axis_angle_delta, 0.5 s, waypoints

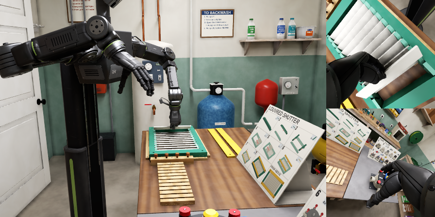R 401 -439 413, 0 0 -100, 100 0 0, 81, tips 13 -10 103, 18 89 104, 3 90 105, -11 90 102, -24 88 86. L 265 347 79, -25 62 -74, -28 69 67, 0, tips 13 -34 104, 19 -46 105, 6 -46 105, -9 -35 47, -18 -35 43. Base. Camera 747 -1185 539, -32 92 -21, 94 33 -2

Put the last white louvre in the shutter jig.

right position: 0.0 0.0 0.0
left position: -0.7 1.3 -1.1; rotation: -0.90 0.19 0.39 3.6; thumb: 0.5 -3.6 -2.4; index: -0.4 1.9 -1.0; middle: -0.2 2.0 -1.3; ring: 0.0 0.0 0.0; little: 0.0 0.0 0.0
base: 0.0 0.0 0.0
